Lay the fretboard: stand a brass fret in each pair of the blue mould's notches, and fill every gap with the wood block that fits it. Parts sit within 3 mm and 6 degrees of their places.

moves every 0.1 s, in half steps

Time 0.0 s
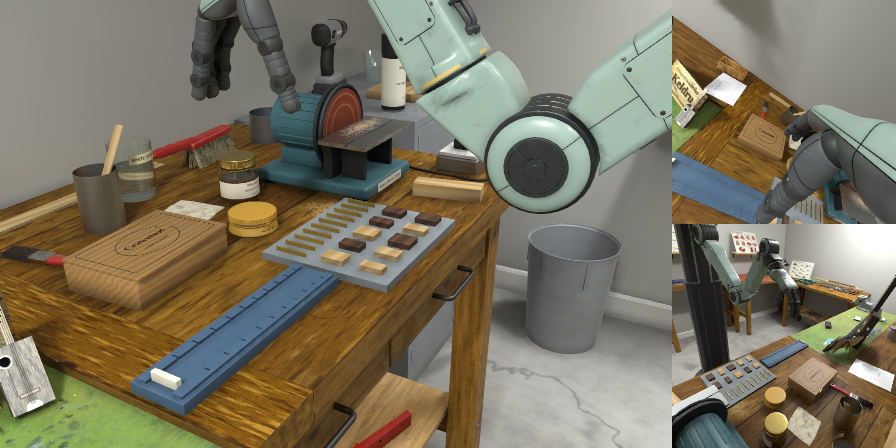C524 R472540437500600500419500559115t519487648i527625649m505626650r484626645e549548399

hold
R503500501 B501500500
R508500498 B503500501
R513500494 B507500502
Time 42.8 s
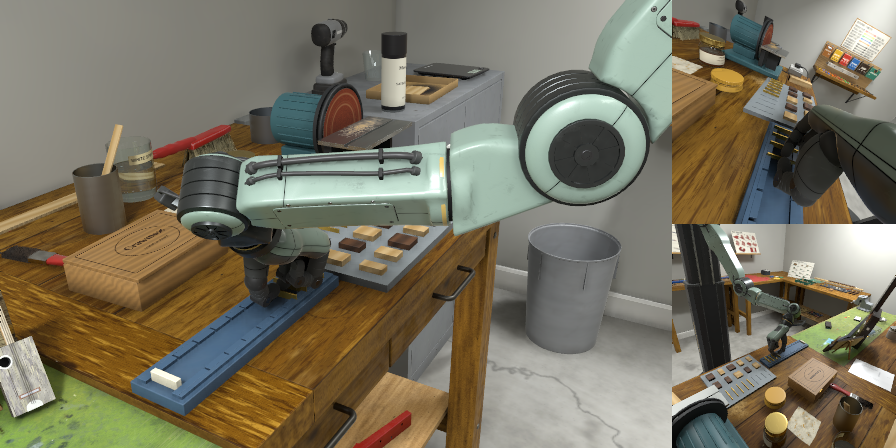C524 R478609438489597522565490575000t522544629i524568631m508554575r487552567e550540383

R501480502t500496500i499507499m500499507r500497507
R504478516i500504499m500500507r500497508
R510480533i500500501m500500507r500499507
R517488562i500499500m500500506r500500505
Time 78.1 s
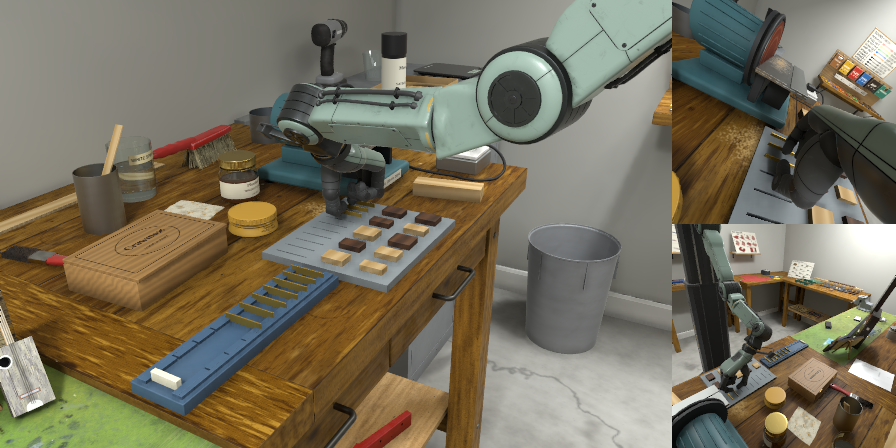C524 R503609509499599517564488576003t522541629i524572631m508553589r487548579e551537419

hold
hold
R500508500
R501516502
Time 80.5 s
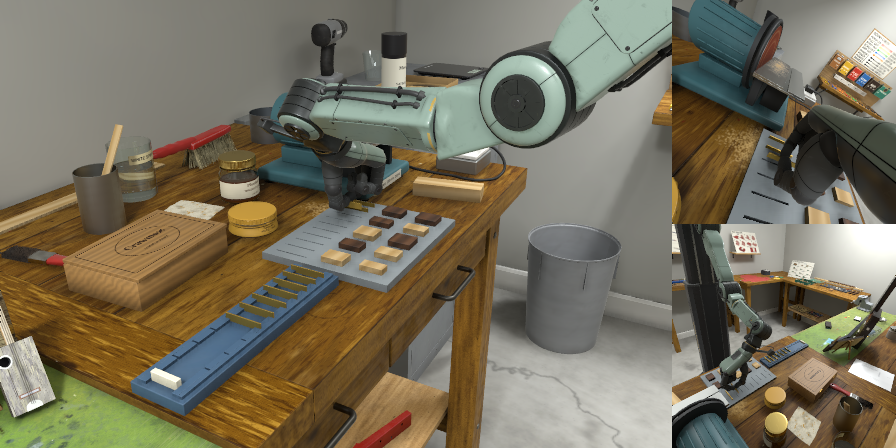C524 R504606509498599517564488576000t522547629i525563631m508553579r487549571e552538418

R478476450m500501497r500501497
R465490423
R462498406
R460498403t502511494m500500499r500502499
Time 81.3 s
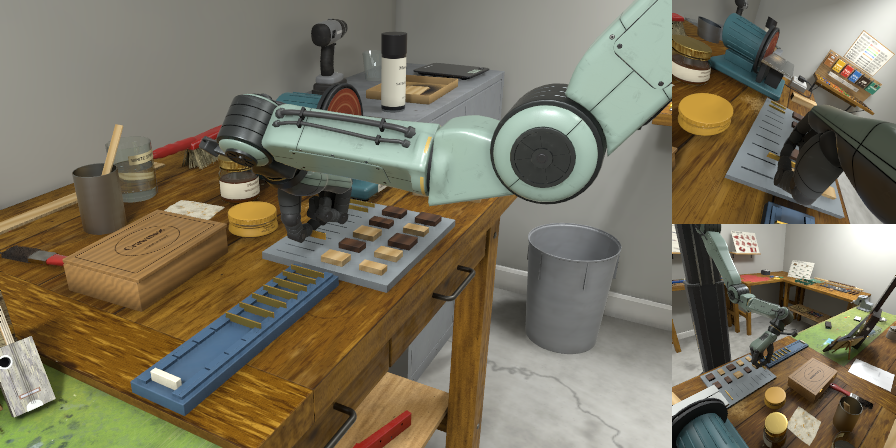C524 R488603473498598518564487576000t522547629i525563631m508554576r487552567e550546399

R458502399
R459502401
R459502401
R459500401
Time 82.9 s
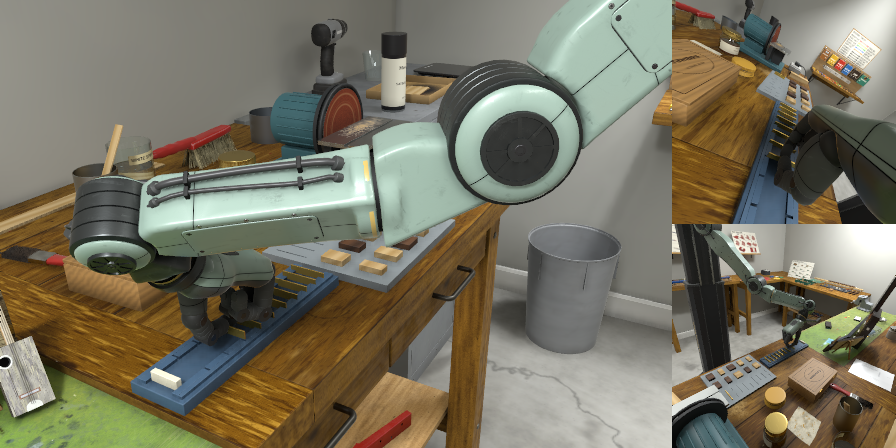C524 R465608415499599517564488576000t522547629i525563631m508554576r487552567e533536375

hold
hold
hold
R499498503501500502500
R498498504502500503500
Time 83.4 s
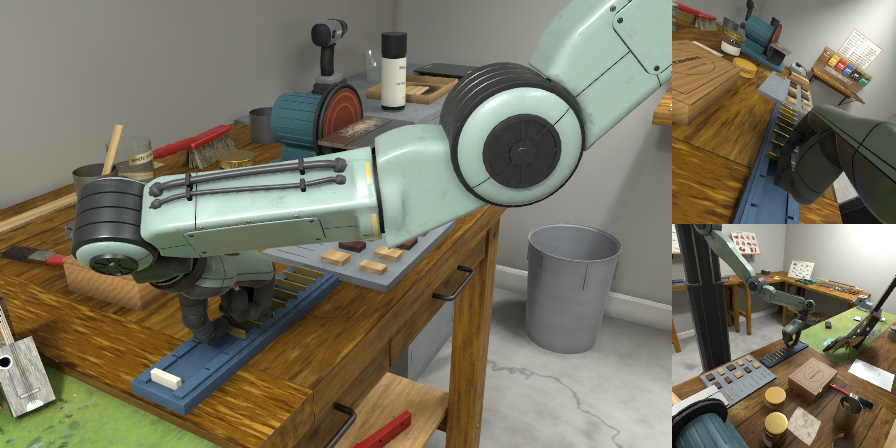C524 R464608415498598518563488577000t522547629i525563631m508554576r487552567e533536375

R497502502
R498504501
R498504501
R500504500
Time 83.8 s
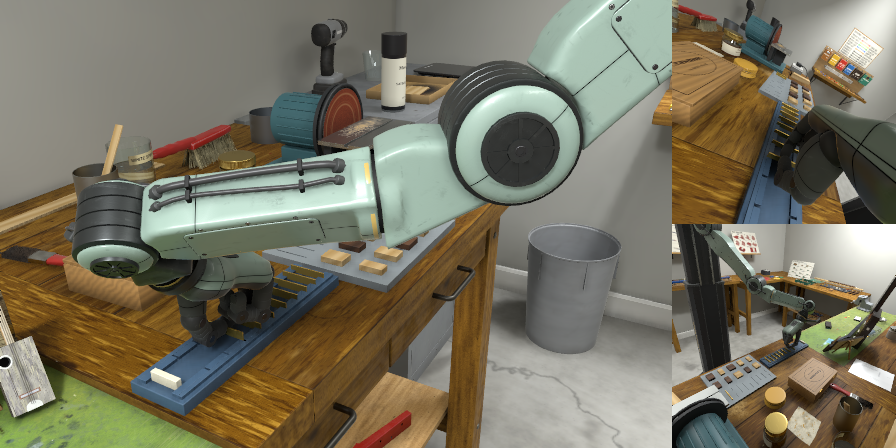C524 R464609415497598518563488577000t522547629i525563631m508554576r487552567e533536375

R501502502
R504502502
R505502504
hold
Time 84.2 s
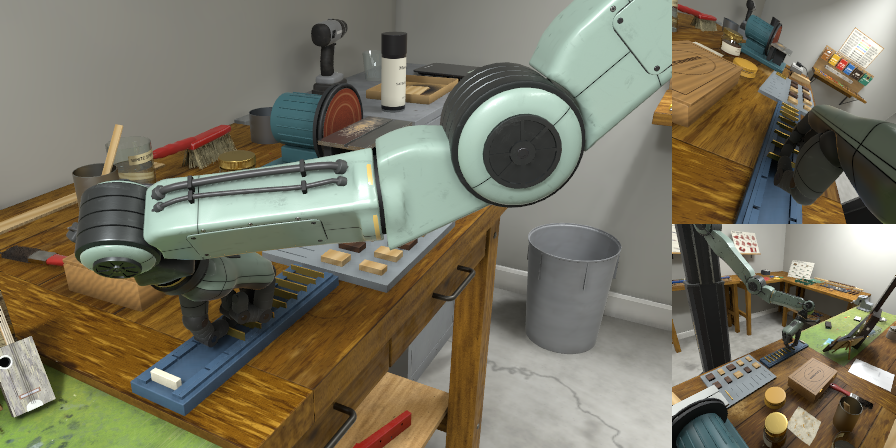C524 R464609416497598518563488577000t522547629i525563631m508554576r487552567e533536376

R504500502
R506502499
R505502497
hold
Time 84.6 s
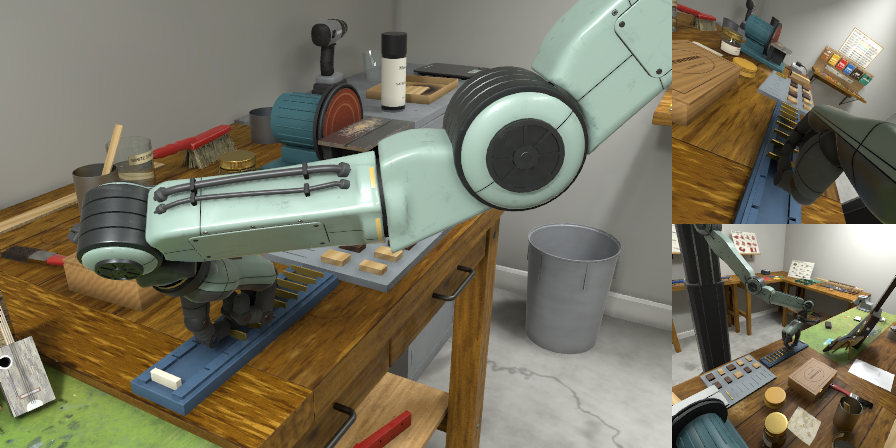C524 R465609415497598518563488577000t522547629i525563631m508554576r487552567e534537375

R501500497
R500500496
R499500498
R500502500
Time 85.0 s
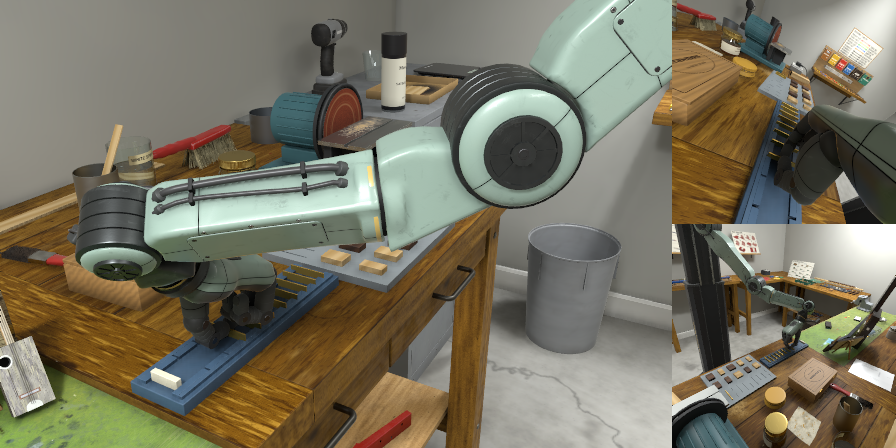C524 R465609415497598518563488576000t522547629i525563631m508554576r487552567e533536375

R499502503
hold
hold
hold
R500502500
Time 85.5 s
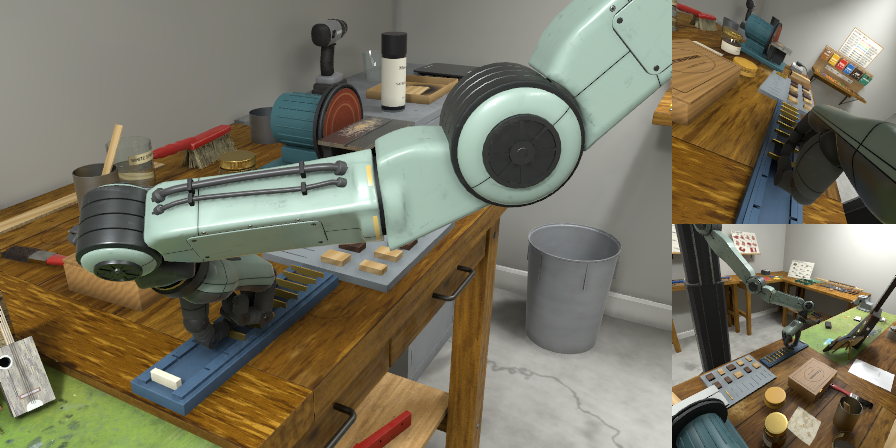C524 R464610415497598518563488576000t522547629i525563631m508554576r487552567e533536376

Rt501508495i501493496
Rt500503499i500498499
R499500498t500499500i500501500
hold
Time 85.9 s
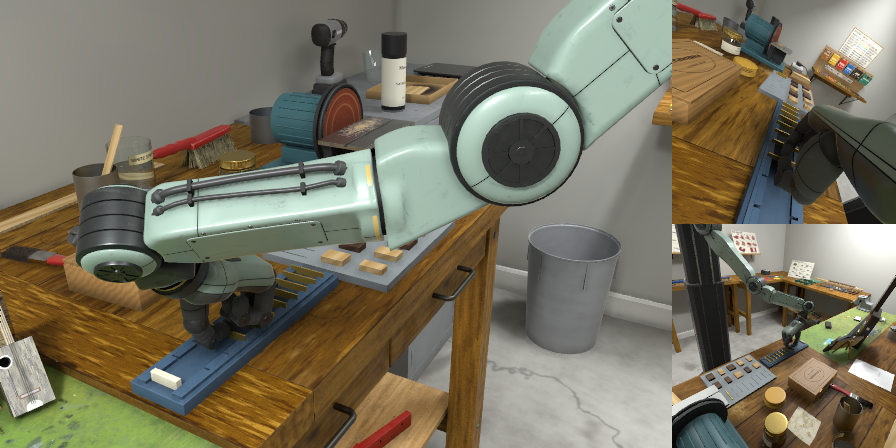C524 R464610415497598518563488576000t522547629i525564631m508554576r487552567e533536375

Rt500498500i500501500
Ri500501500
Rt500497500i499503500
Rt500494500i499508500m500499504r500498503
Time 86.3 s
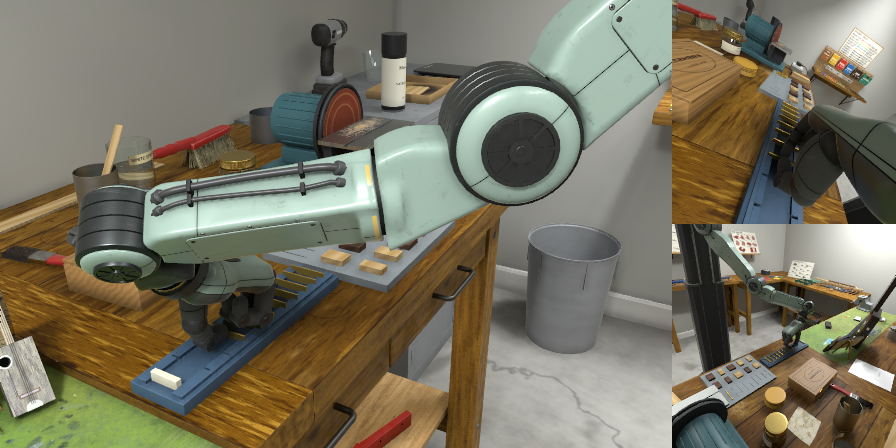C524 R464610415497598518563488577000t522545629i525565631m508554576r487552567e533536375

Rt500496500m500499507r500497507
Rm500500507r500497508
Ri500501500m500500507r500499507
R499500498m500500506r500499505
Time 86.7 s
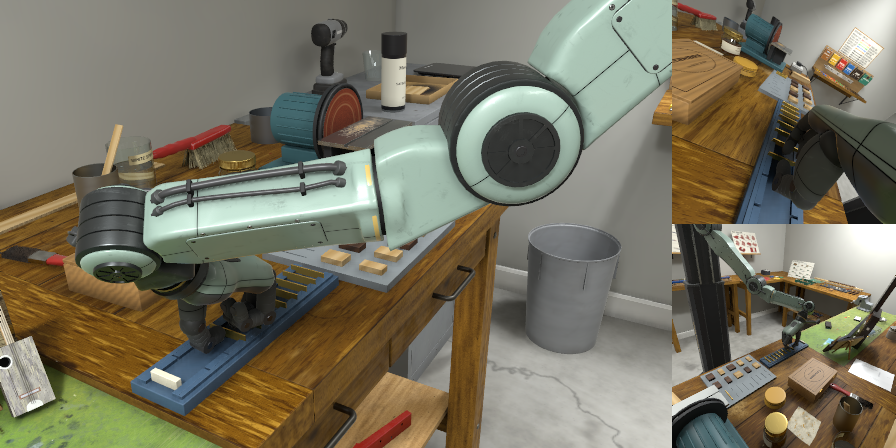C524 R464610415497598518563488577003t522541629i524572631m508553584r487549576e533536375

R498498497m500499504
R498496497m500500503r500500502
R499494498
R500486500
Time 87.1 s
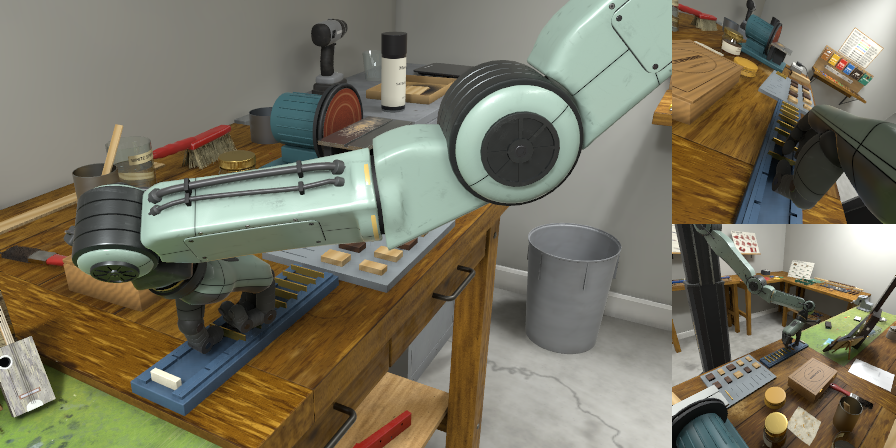C524 R464609415497598518563488577003t522541629i524572631m508552589r487548579e533536375

R501480502
R508478514
R515478530
R524484558501500502500
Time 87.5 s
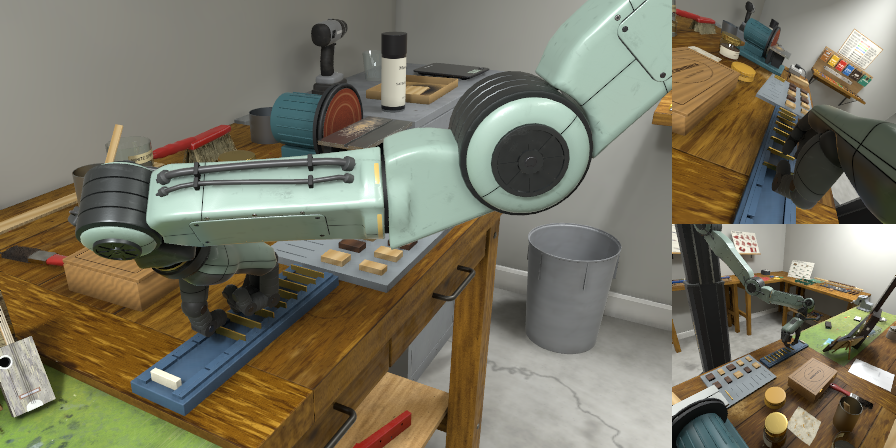C524 R465604418497598518563488577003t522541629i524572631m508552589r487549579e536539377

R534494580
R540500590501500502500
R538500591
R539500588503500501500
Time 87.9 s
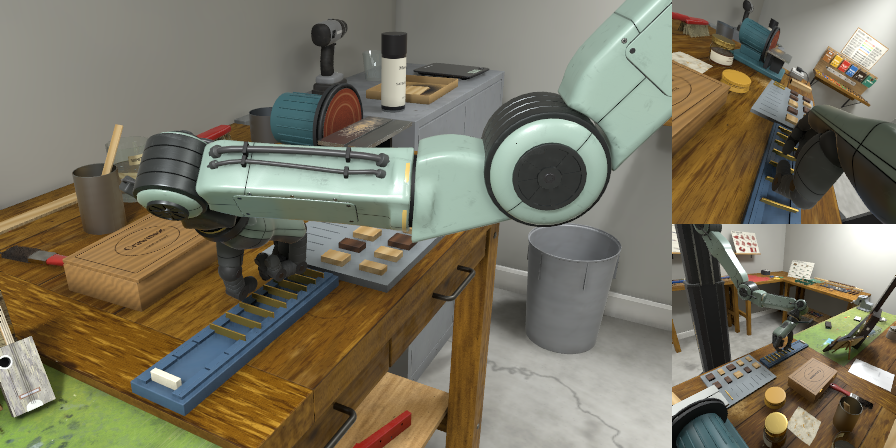C524 R473604437496598518563489577003t522541629i524572631m508552589r487549579e544545384

R539500588504502502500
R539500588
R540500590
R540500590504500502500
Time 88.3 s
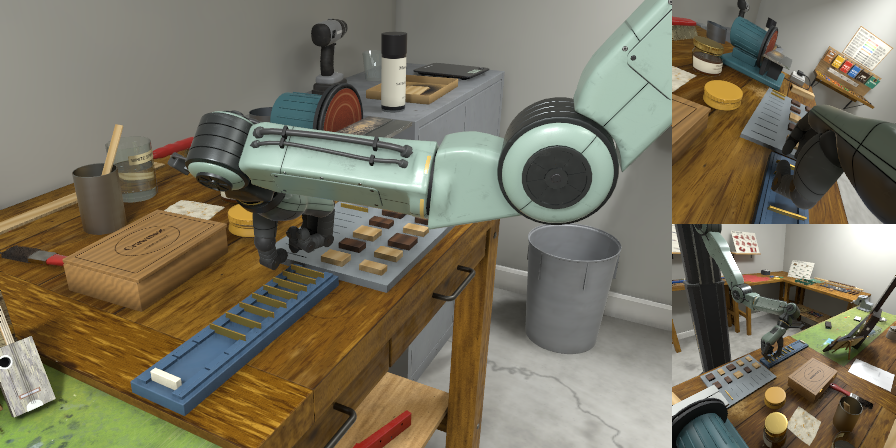C524 R482604457495598519564489576003t522541629i524572631m508552589r487549579e550547392

R540500590
R539500588502500503500
R539500588
R539500588
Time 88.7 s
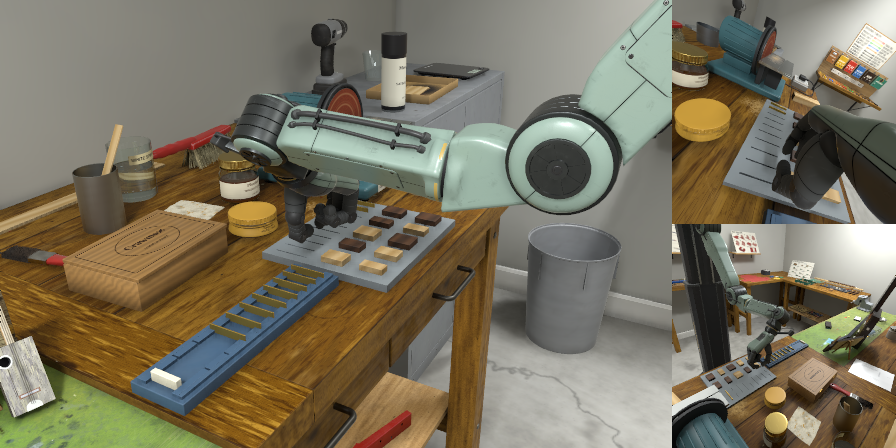C524 R491604477493598520564489576003t522541629i524572631m508552589r487549579e555548399

R537500589504500502500
R539500588
R539500588
R537498589503502501500
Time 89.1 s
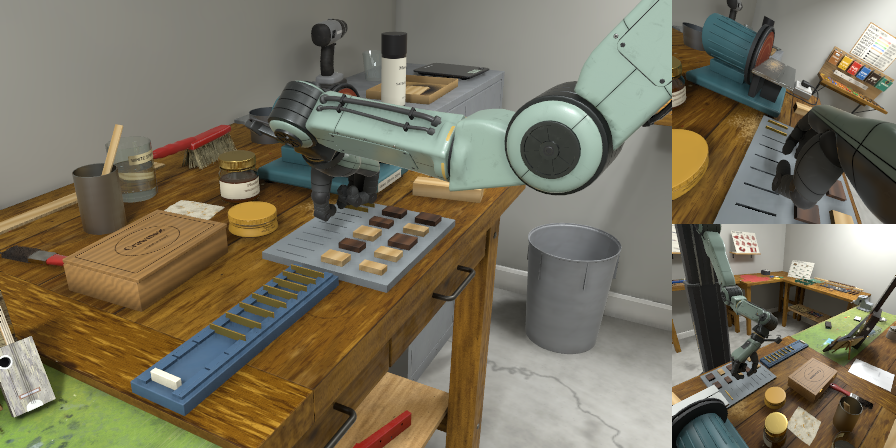C524 R499604495492598520564489576003t522541629i524572631m508552589r487549579e557546408

R536500588
R533506573501500502500
R526510557
R513516531
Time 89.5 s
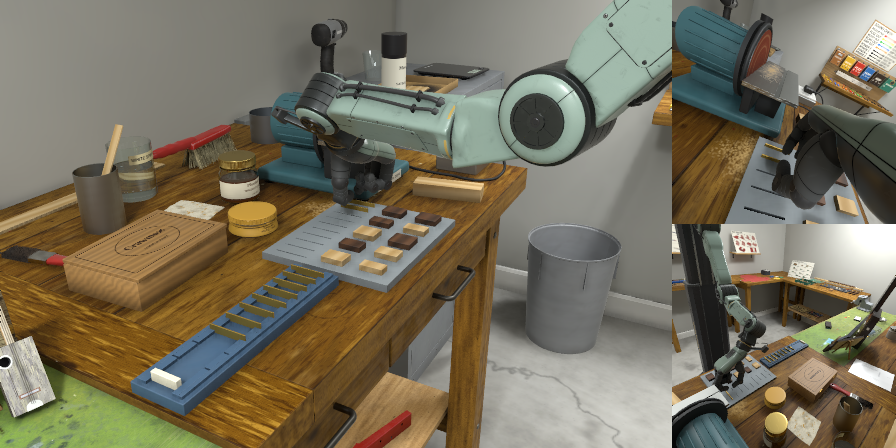C524 R507605514491597521565490576003t522541629i524572631m508552589r487549579e557542417

R503520510
R499516498
R499508498
R499504498
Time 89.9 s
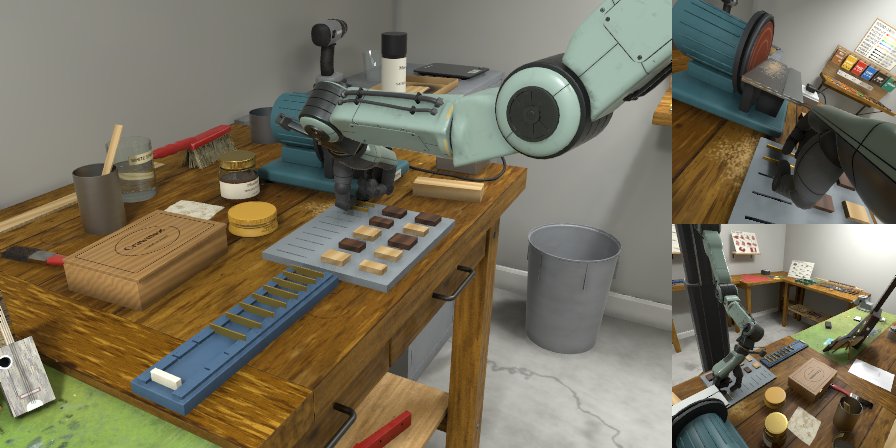C524 R507608515491597521565489576003t522541629i524572631m508552589r487549579e557541419

hold
hold
R496508500502500499500
R492516498
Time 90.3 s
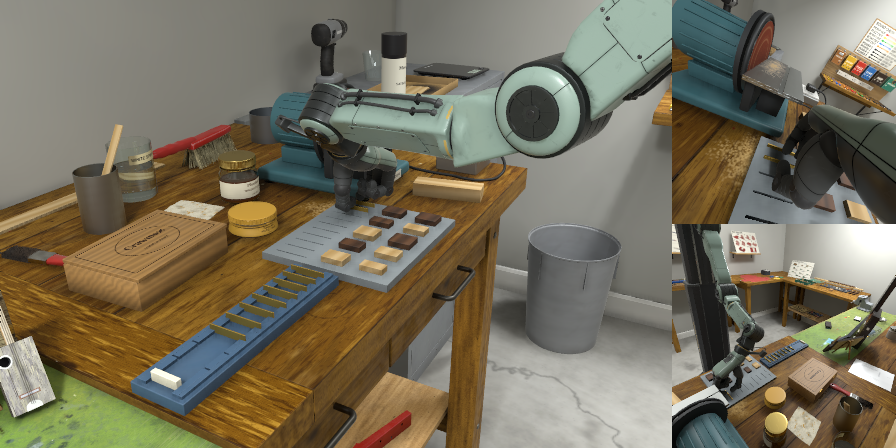C524 R507609515491597522565489576003t522541629i524572631m508552589r487549579e557541419

R495518499
R498516501
R500510500
R502508499t500501501i500498500
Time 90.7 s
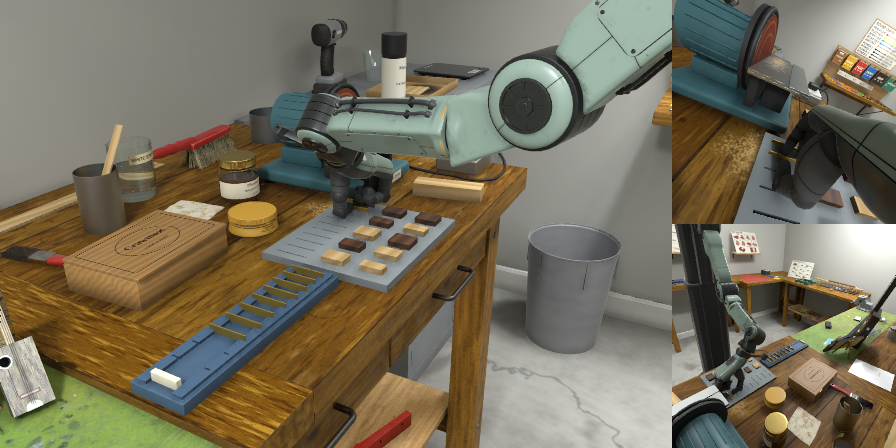C524 R506612515491597522565488575002t522541628i524572631m508552589r487549579e555540420

R503508501t500504501i500495500
R504508502i500495500
R505508504t500503501i501495500
Rt500502501i501495500
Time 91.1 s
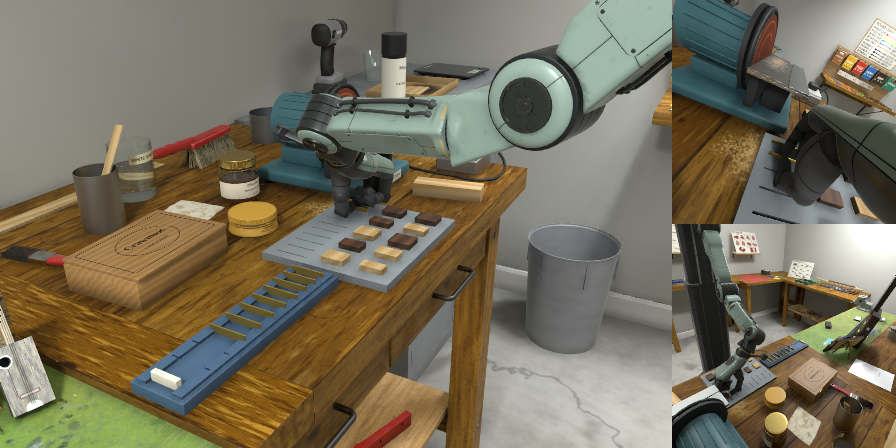C524 R506612515491597522565488575000t522545628i524568631m508552589r487549579e555539420

R503508501t500503501i501495500
R503508501t500503500
Rt500501500i500499499
R500508500t500502498i500496497m500500499r500500499
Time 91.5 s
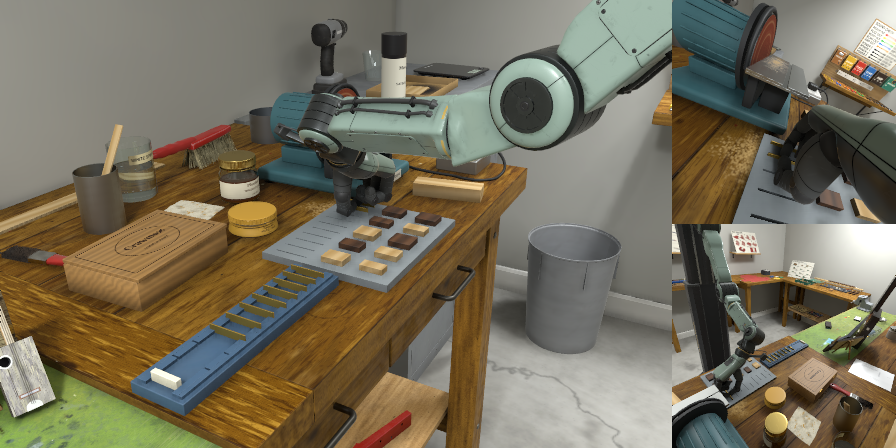C524 R507612516491597523565488575000t522548629i525565631m508552589r487549579e555539420

Rt501504497i501494496m500500496r500500496
R502506499i501495498
R501500497i501495498m500500496r500500496
R501492497t501505498i501494498m500500496r500501497
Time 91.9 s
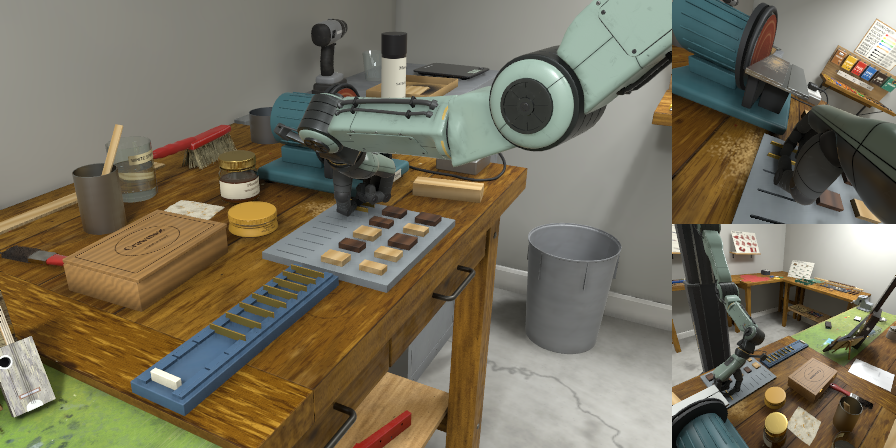C524 R507612516492597522565488575000t523548628i525564631m508553585r487549575e555540420

R501484497i501493496m500500496r500501497
R502478496t500506497m500500496r500501497
R499468491t500504498i501495497m500500496r500501497
R494462481r500501497
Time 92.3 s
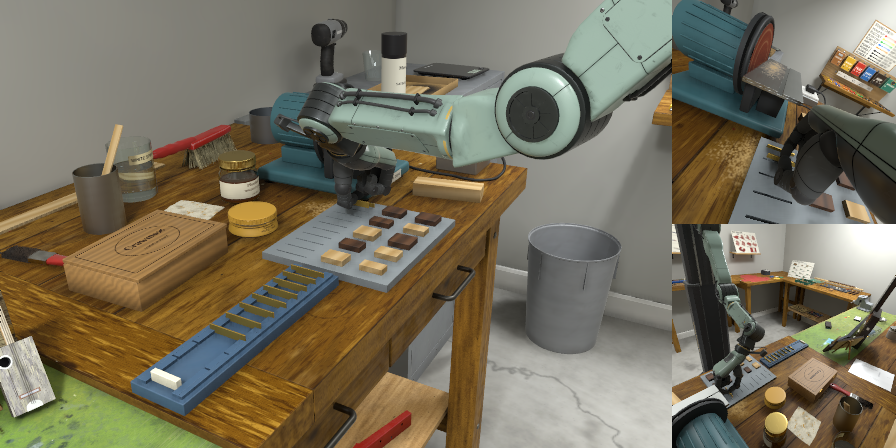C524 R507607515491597522565489575000t522548628i525564631m508553580r487550571e557542418

R479474452t501505498i501494497m500501497r500501497
R465490423t501506497i501493496
R458496407t501507496i502492495m500501498
R455500401t501508496i502491495r500501499
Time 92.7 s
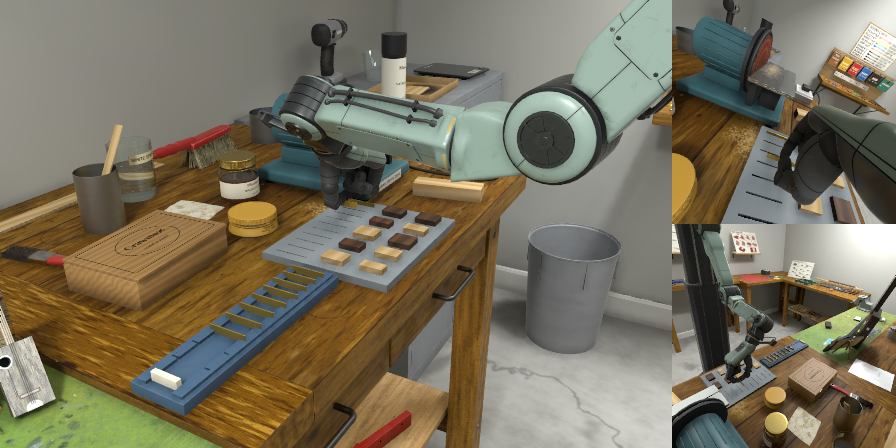C524 R500603500491597522565489575000t522548628i525563631m508554576r487551568e557546409

R454502400t501509495i502490494
R455502401t501510494i501490493
R457502400
R457502400
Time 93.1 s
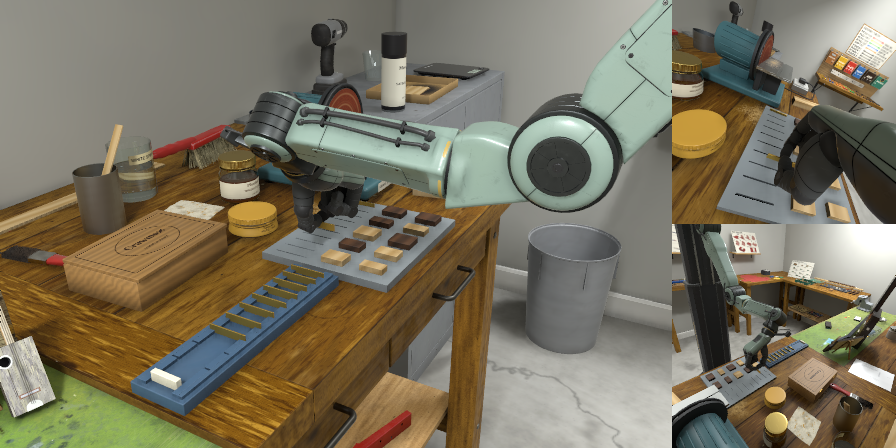C524 R491603478491597523565488575000t522548628i525563631m508554576r487552568e555549399

R454502400
R454502400
R455502401
R455500401
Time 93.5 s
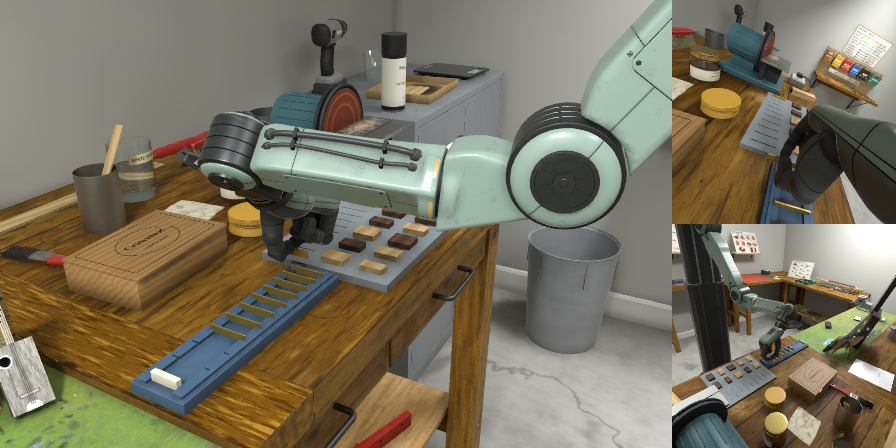C524 R481603456491597523565488575000t522548628i525563631m508554576r487552568e551548390

R454500400
R454502400
R455502401
R455500401
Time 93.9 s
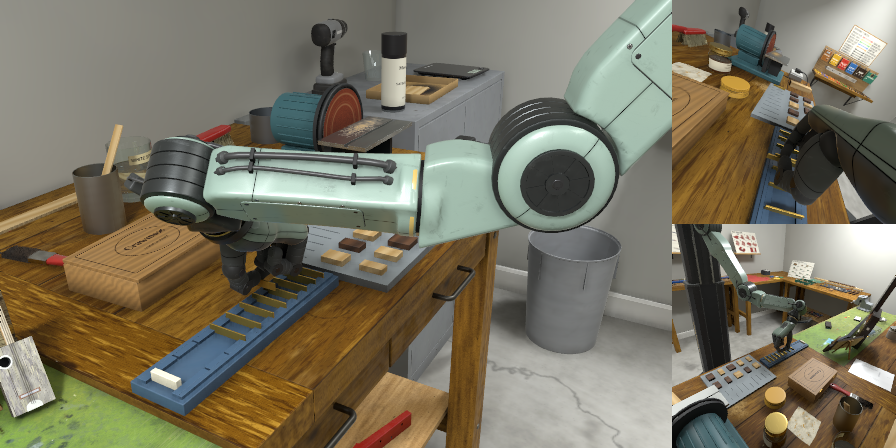C524 R471604433491597523565488575000t522548628i525563631m508554576r487552568e544545382

R457500400
R459500404
R463504420
R472508440
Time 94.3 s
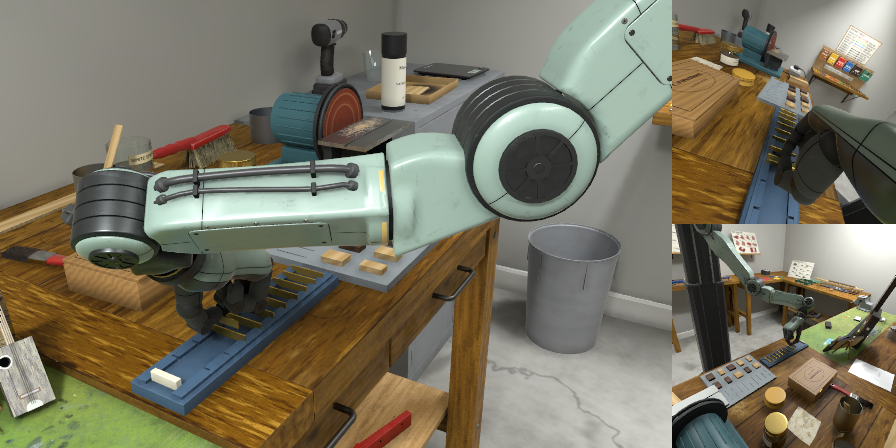C524 R463604415491597523565488575000t522548628i525563631m508554576r487552568e535538373

R486514467
R496518489
R499516498498498501500t502509496i502491494
R498508501t501505498i501494496
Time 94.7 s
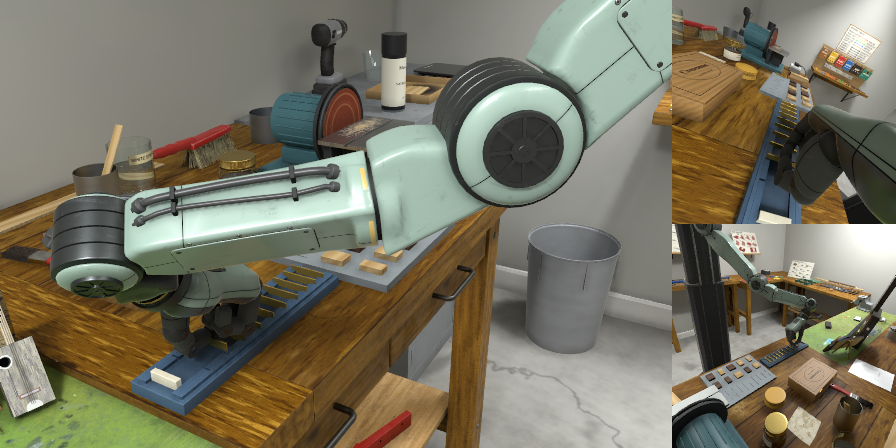C524 R460607408491597522564488576000t522548628i525563631m508554576r487552568e531534371

Rt501504498i501495497
hold
hold
hold
hold
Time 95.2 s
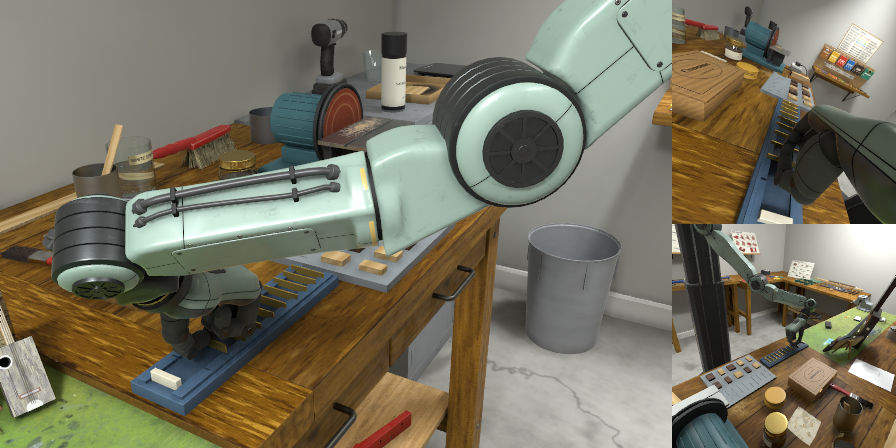C524 R460608408491597522564489576000t522547628i526563631m508554576r487552568e531534371

hold
R502502499
R502504499
R500504500
R500504500
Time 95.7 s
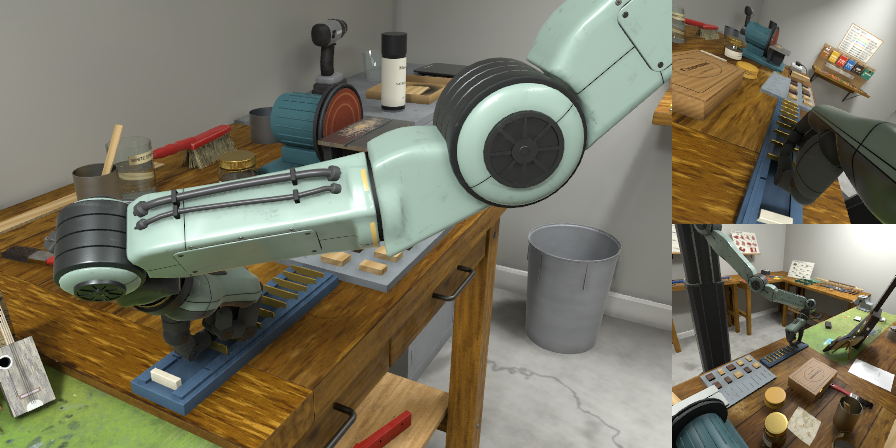C524 R460608408491597522564489576000t522547628i526563631m508554576r487552568e531534371

R501504502
R502504503t501505498i501494496
Rt501507497i501493495
R505504504i501492495
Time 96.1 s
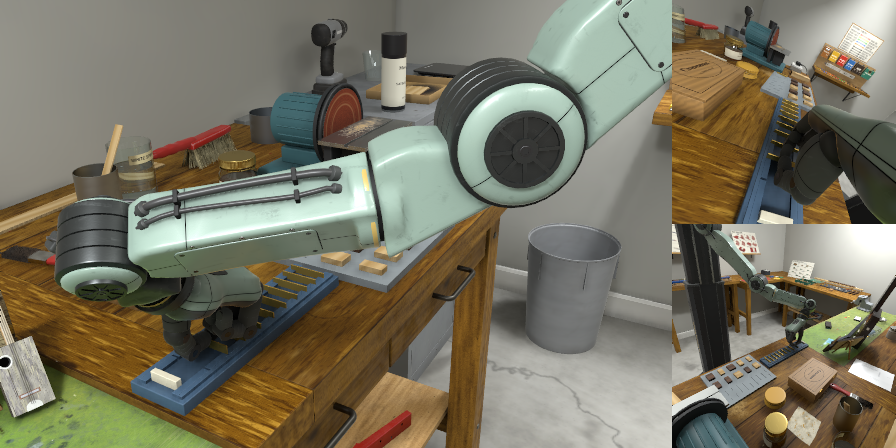C524 R460609409491597522564489576000t522547628i525563631m508554576r487552568e531534371

R505502501i501493496
R506500499t502506497i501494496
R505500497t502507497
R502500496t502508496i502493495
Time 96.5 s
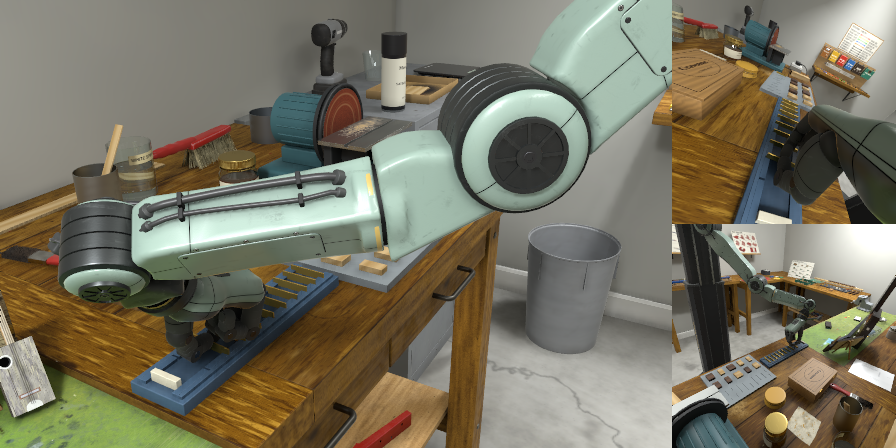C524 R461609409491597522564489576000t523547629i525563631m508554576r487552568e532536371

R500500496t501510495i502492495
Rt501511494i502491494
R499502498t501509495
R499502503t501505497i500494496
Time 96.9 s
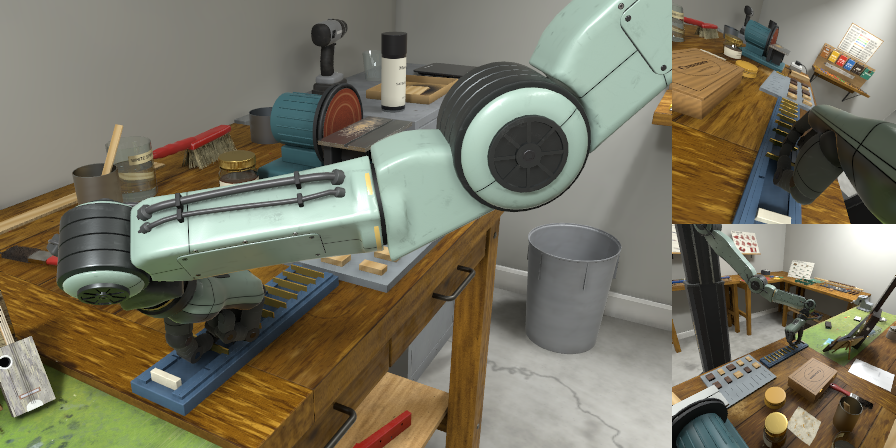C524 R461609408491597522564489576000t523548629i527563631m508554576r487552568e532535371

R498502504t500504498i499495497
hold
Ri501496497
Rt502505498
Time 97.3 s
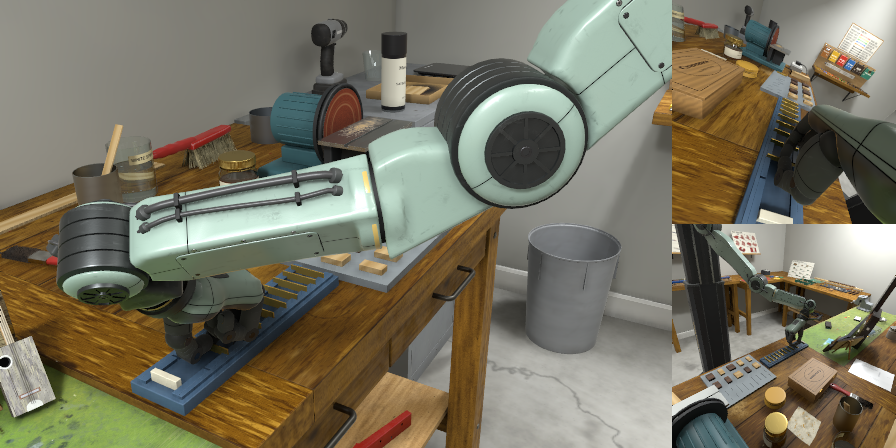C524 R460609408491597522564489576000t522547628i525563631m508554576r487552568e532535371

hold
hold
R501502502
Rt501503498i500496498
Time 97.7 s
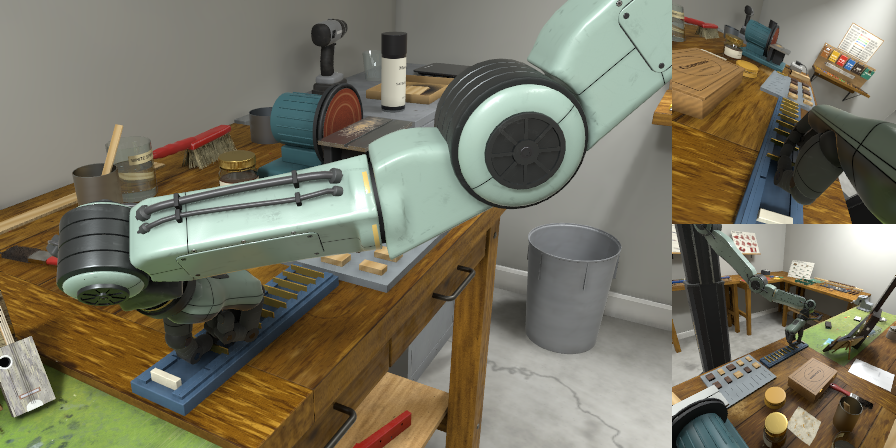C524 R460609408491597522564489576000t522548628i526563631m508554576r487552568e532535371

R500502500t500501499i500499499
R499502498t500499500i500501500
R498502497
R498500497i500501500
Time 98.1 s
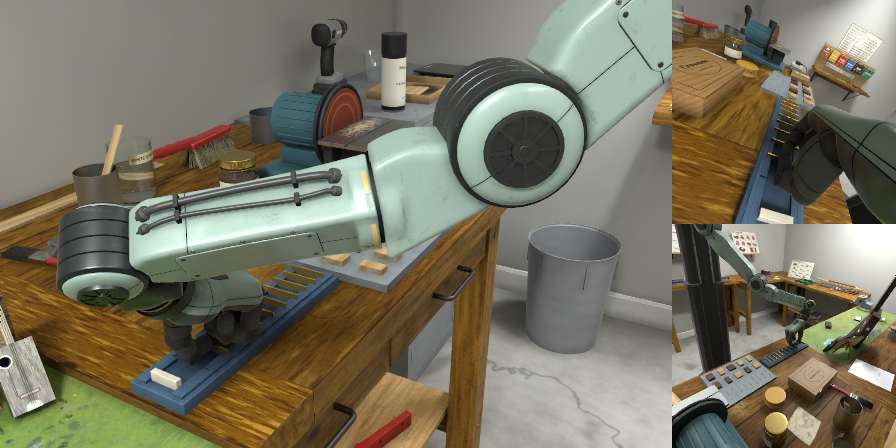C524 R460610408491597522564489576000t522547628i525564631m508554576r487552568e531534371

R498496497t500498500i500501500
R498494497t500496500i500503500
R499488498t500494500i499507499m500499504r500498503
R501480502t500496500i499507499m500499507r500499506
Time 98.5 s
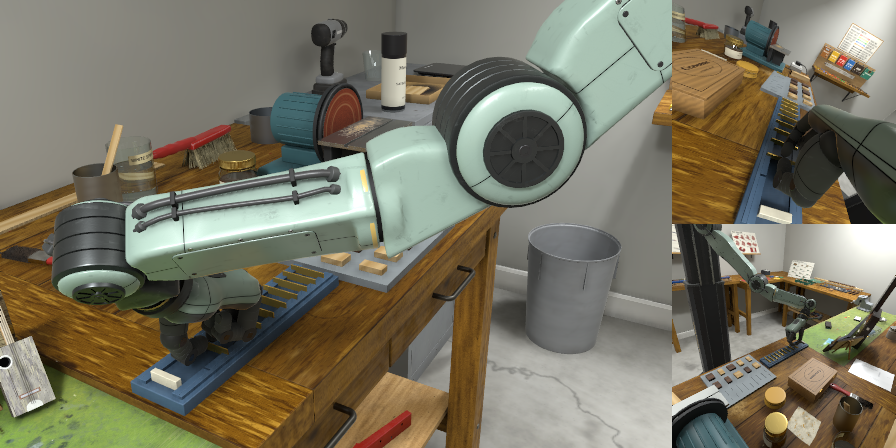C524 R460608408491597522564489576000t522543628i525569630m508554577r487551568e531534371

R506478515i499504500m500500507r500499506
R514478533m500500507r500499507
R529488559498500501500i500499501m500500506r500499505
R540496581i500499500m500499504r500498504
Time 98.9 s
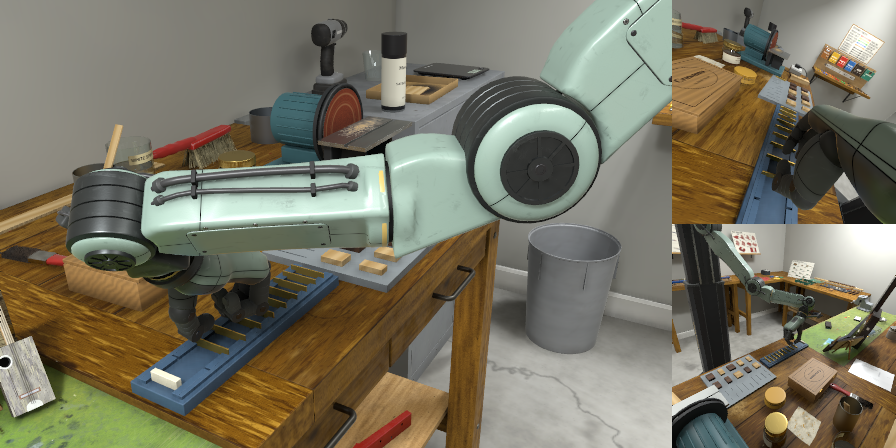C524 R463604415491597521564490576003t522541628i524573631m508553586r487549577e537540374

R543500591m500500502r500499503
R543500591500500500500m500500502
R543500591498500501500
R543500591
